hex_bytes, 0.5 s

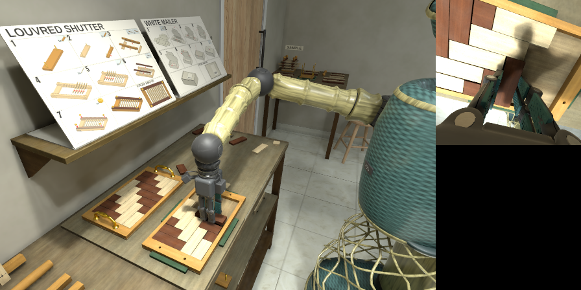R -20 580 628, 4 100 -2, 45 0 89, 32. Camera 634, 0 47 88, 100 0 0

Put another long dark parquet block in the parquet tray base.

7F97D98377FE86C802CC5
